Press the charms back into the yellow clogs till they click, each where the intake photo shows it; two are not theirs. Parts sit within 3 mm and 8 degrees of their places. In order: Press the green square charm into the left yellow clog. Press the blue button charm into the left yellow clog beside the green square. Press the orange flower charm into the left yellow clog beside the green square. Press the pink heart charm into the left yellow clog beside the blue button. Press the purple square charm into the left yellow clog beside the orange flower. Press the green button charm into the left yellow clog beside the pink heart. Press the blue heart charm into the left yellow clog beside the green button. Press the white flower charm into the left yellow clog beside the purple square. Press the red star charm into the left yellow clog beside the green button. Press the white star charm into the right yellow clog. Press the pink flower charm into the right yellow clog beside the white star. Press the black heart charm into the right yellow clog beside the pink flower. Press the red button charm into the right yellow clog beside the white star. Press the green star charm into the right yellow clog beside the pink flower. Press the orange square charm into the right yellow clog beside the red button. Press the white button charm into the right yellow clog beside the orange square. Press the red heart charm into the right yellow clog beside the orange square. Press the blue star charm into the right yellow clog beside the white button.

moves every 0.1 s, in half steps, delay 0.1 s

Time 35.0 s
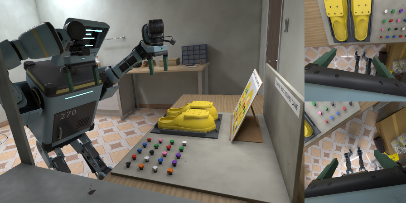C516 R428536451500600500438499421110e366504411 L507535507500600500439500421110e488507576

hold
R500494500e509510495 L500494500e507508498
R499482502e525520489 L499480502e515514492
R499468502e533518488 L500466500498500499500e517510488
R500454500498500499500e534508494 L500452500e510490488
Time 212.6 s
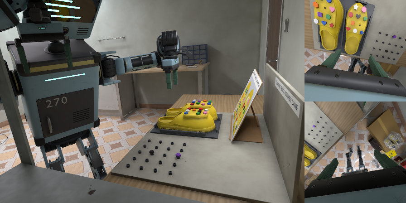C516 R422511404500600500422500437110e358490378 L521551486500600500462500408085e514522558

hold
hold
hold
hold
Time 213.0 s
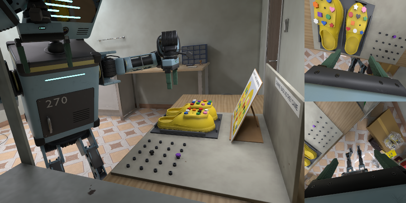C516 R422511404500600500422500437110e358490378 L521551486500600500462500408085e514522558

hold
hold
hold
hold
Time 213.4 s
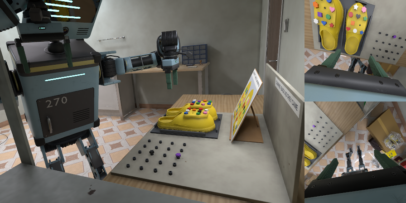C516 R422511404500600500422500437110e358490378 L521551486500600500462500408085e514522558

done
